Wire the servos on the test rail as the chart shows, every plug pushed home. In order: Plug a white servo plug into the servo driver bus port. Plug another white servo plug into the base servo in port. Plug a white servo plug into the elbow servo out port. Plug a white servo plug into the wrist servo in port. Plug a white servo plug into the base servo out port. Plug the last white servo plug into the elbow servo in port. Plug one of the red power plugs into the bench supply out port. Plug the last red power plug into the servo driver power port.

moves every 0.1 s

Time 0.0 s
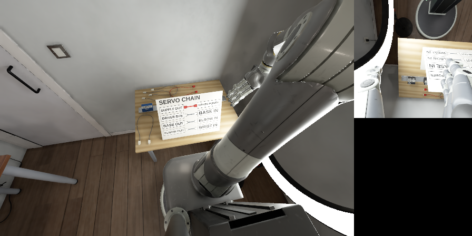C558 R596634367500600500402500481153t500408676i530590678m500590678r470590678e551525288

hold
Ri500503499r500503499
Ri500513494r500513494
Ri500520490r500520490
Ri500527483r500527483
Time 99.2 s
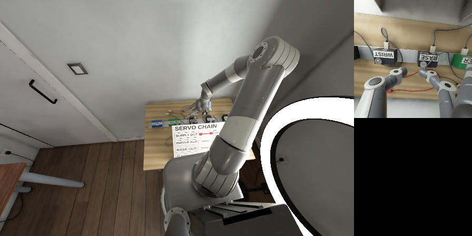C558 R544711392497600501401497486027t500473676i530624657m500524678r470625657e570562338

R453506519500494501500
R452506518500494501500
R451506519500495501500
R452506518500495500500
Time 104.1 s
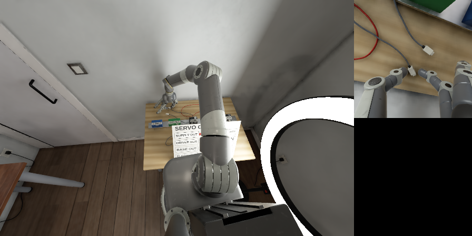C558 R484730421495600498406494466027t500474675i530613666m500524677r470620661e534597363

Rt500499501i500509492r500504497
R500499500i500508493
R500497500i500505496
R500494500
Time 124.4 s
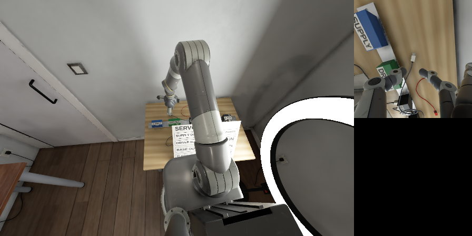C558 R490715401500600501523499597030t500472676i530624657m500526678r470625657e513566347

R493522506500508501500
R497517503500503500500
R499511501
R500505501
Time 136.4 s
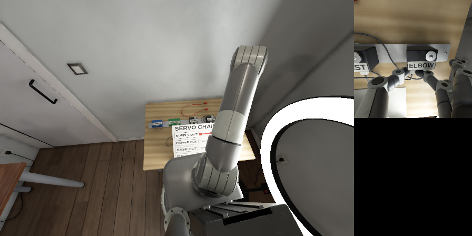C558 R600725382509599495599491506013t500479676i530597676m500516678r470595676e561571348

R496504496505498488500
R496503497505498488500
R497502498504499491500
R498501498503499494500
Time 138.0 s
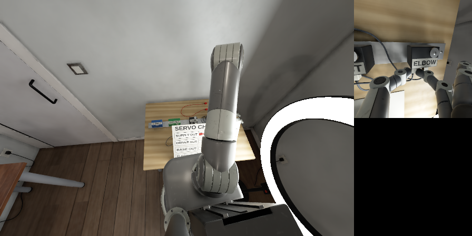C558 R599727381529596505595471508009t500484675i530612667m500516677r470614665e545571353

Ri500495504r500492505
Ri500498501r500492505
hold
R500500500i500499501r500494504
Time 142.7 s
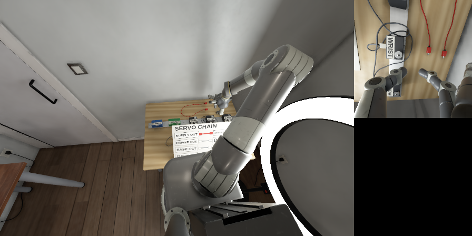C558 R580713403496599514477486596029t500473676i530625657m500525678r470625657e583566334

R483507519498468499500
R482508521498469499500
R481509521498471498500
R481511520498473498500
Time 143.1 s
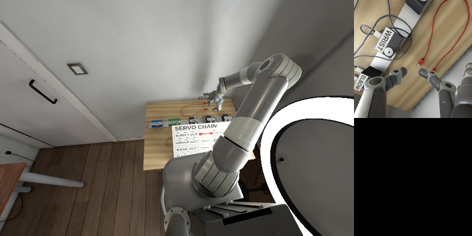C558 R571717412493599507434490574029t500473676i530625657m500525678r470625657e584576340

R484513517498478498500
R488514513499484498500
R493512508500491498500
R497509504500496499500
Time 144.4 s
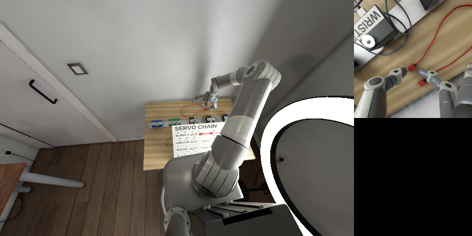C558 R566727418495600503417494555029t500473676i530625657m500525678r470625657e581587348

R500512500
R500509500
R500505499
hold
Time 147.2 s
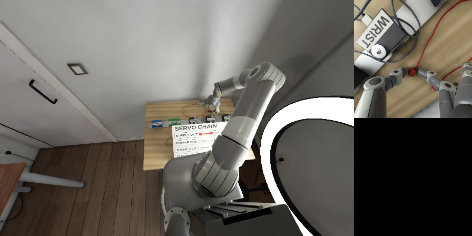C558 R572731412495600504424494565026t500474675i530620661m500524678r470618663e584587346

Ri500504497r500505496
Rr500504496
R500497499i500501499
R500494499
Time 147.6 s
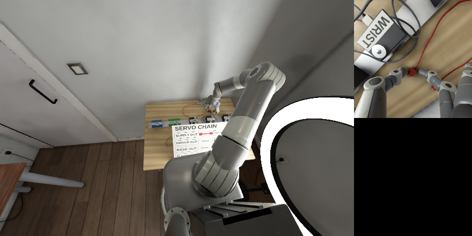C558 R571730412495600504424494565029t500473676i530623658m500525678r470623658e584586345

R500493500500501500500t500502500m500498500
R499495501500504500500t500505498i500499500m500493498r500497503
R498496501499508499500t500502499i500502498m500498499r500501500
R496495501498513498500t500505499i500501499m500493498r500497503
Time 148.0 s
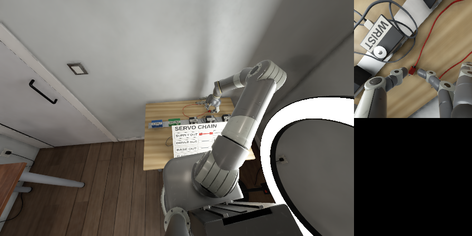C558 R571728412496600504427494568023t500475675i530620661m500521677r470623658e582584345

R496494501498516498500t500500501i500505496m500500501r500501499
R495493501498516498500t500503499i500502498m500495499r500499501
R497494501498514498500t500498501i500504496m500504502r500503497
R497496501498510499500
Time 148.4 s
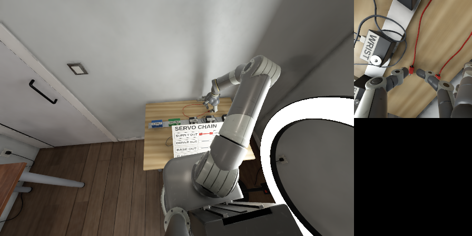C558 R569725413500600501447499585018t500477675i530622659m500518677r470622659e576581348

R499499500499505500500
Rr500503497
hold
Rr500504496
hold
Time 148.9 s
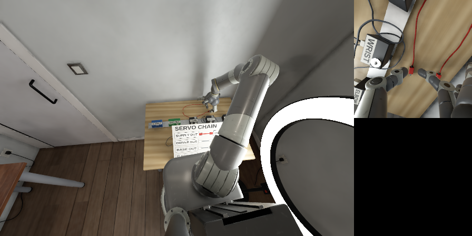C558 R569725413500600500451500587023t500476676i530624657m500522678r470622659e576581348

hold
R501501500500502500500
R502502500500504500500
R502505500500506500500
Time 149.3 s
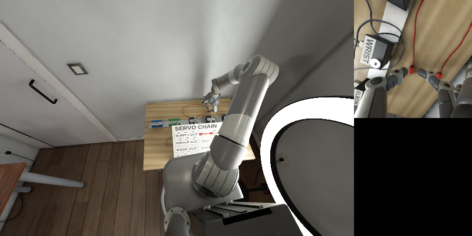C558 R570725413500600500455500589024t500476676i530624657m500522678r470622659e576582348

R503507500500508500500
R502510500500506500500
R501511500500503500500
R501510500
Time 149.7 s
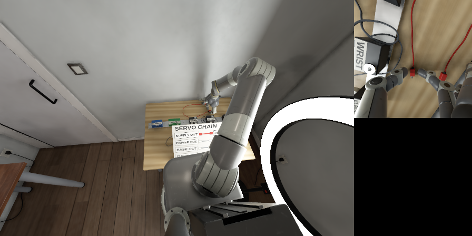C558 R571730413500600500462500592024t500476676i530624657m500522678r470622659e575585349

R500507500
R500504500
Rt500504500m500495500r500503498
Rt500505500
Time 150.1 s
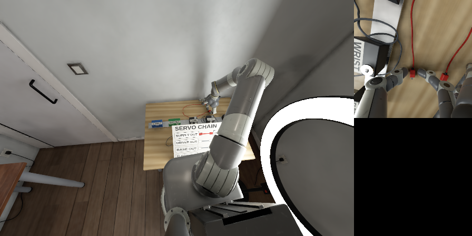C558 R571731413500600500462500592021t500476676i530624657m500520678r470623658e575586350

Rm500494500
Rt500505500m500494500
Rt500505500m500495500
Rt500505500m500494500
Rt500501499m500498499
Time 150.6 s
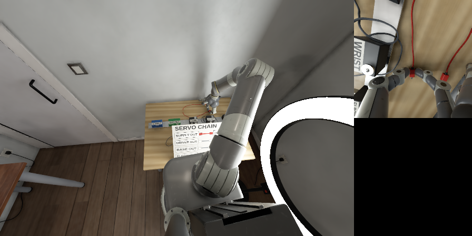C558 R571731413500600500462500592011t500480676i530624657m500515679r470624657e575586350

Rt500505498i500498502m500491496r500498502
Rt500510496i500493506m500484493r500493506
Rt500514495i500493506m500480491r500493506
Ri500492506r500492506
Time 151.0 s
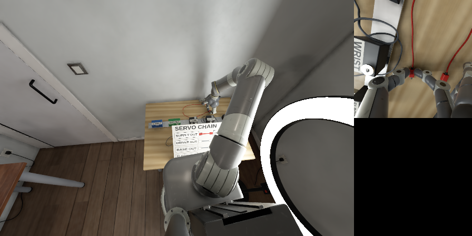C558 R571731413500600500462500592009t500480676i530619661m500512677r470619661e575586350

Ri500492506r500492506
Ri500492506r500492506
Rt500516494i500492505m500479490r500492505
R499500500t500520491i500492505m500474486r500492505
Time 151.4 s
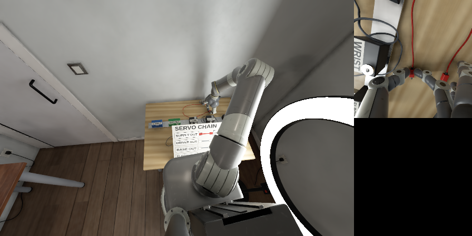C558 R571731413500600500462500592008t500481676i530610668m500512677r470610668e575586350

R499498500i500492505m500473486r500492505
R499493501t500520491i500492505r500492505
R500489500i500492504m500472486r500493504
R500492500
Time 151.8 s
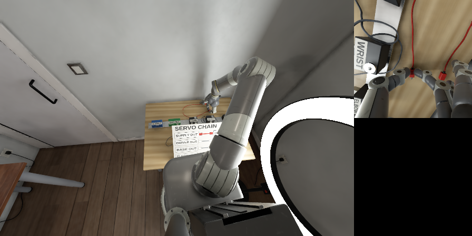C558 R571728413500600500461500592007t500482675i530600674m500512677r470600674e575584349

hold
R500500500i500497501r500498501
hold
R500499500
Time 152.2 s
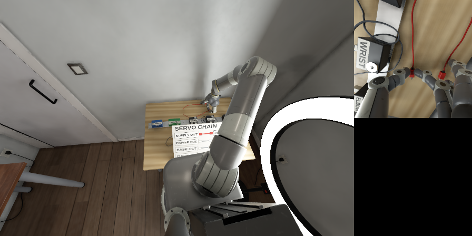C558 R571728413500600500461500592007t500482675i530595676m500512677r470598675e575583349

R499496500
R497491501500499500500
R492484501500497500500
R486479500499495500500
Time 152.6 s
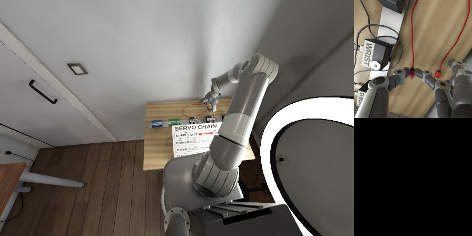C558 R568722413500600500458500591007t500482675i530595676m500512677r470597676e574580348

R477477500499491499500
R467477501499488499500
R459480500499487500500e485486499
R455485498499485500500e483489501
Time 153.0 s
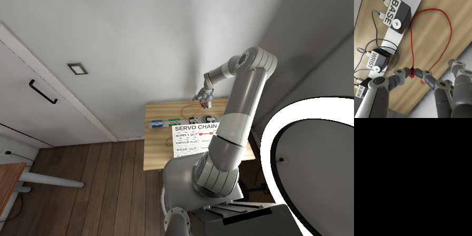C558 R553713413500600499442501582007t500482675i530595676m500512677r470597676e568573347

R453489496499484500500e479492503
R451491496499484499500e478494504
R450494494499484499500
R451495493499484500500
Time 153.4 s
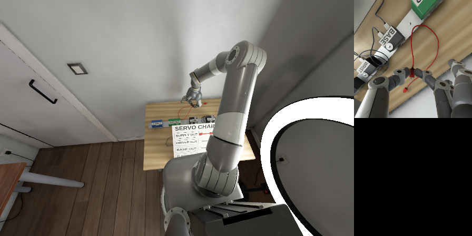C558 R534710411502600498426503567007t500482675i530595676m500512677r470597676e558569349

R452496492499483500500
R452496491499483499500
R452497488500483499500
R452497486500483500500
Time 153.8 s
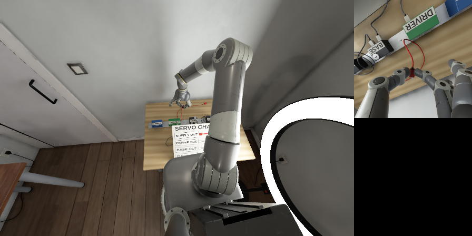C558 R509708406504600498409504542007t500482675i530595676m500512677r470597676e547568350

R454498483499484500500
R455499481499484499500
R455500478500485499500e477498500
R457500475500485499500
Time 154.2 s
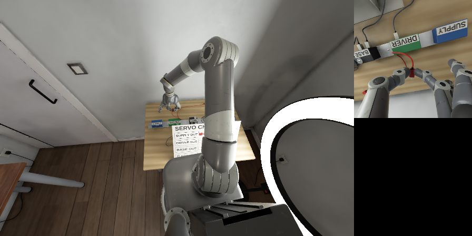C558 R489707397505600499402505518007t500482675i530595676m500512677r470597676e536567351

R460500472500486500500
R461502469500488500500
R464504467500489500500
R467506465500490500500
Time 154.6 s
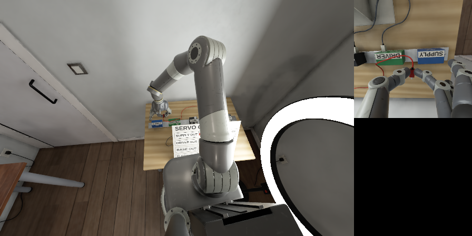C558 R472709382506600500400506499007t500482675i530595676m500512677r470597676e525565349

R472510463500492500500
R476514463500493500500
R482520467499495500500e479508501
R488524473499497500500e481512503
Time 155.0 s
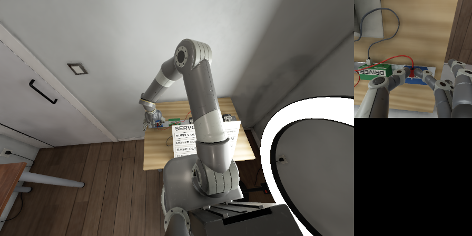C558 R463716367507600500401507490007t500482675i530595676m500512677r470597676e514567348

R494524483e484513504
R497521490500499500500e488514505
R499516496e493511504
R500511499e496508503
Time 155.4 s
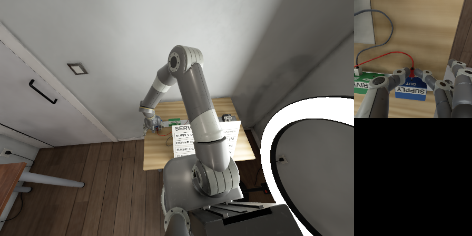C558 R462725363507600500401507489007t500482675i530595676m500512677r470597676e508572350

Re499504502
R500501500
hold
hold
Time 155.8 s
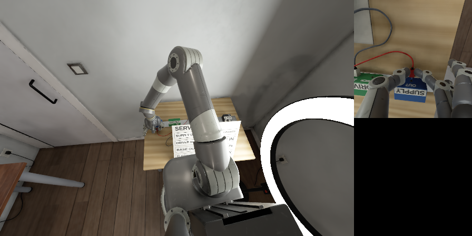C558 R461726363507600500401507489007t500482675i530595676m500512677r470597676e508573350

hold
hold
hold
hold
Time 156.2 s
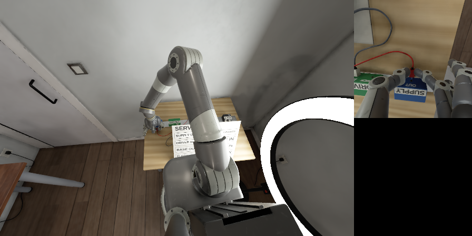C558 R461726363507600500401507489007t500482675i530595676m500512677r470597676e508573350

hold
hold
hold
hold
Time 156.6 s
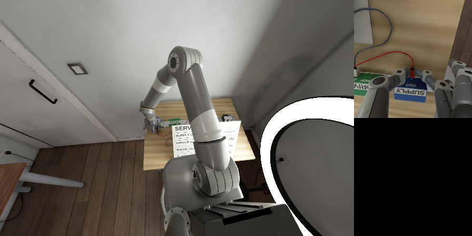C558 R461726363507600500401507489007t500482675i530595676m500512677r470597676e508573350

hold
hold
hold
hold
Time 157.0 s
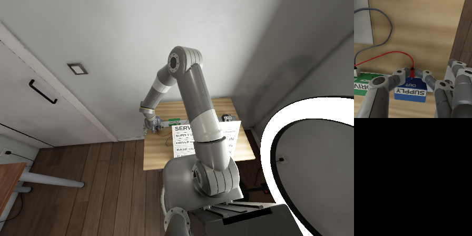C558 R461726363507600500401507489007t500482675i530595676m500512677r470597676e508573350

hold
hold
R496499499
R490499497
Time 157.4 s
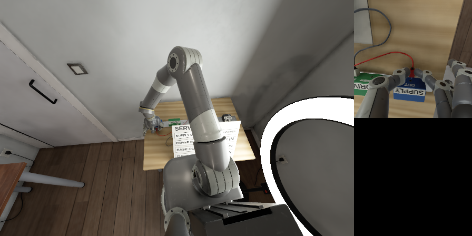C558 R460726363507600500401507489007t500482675i530595676m500512677r470597676e508573350

R484499495
R479499493
R476499492
R476499492
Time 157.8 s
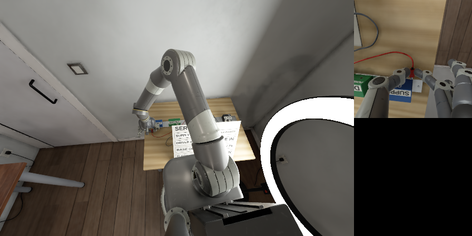C558 R450725360507600500401507489007t500482675i530595676m500512677r470597676e502575349

R477499493
R479499493
R482499495
R488500496
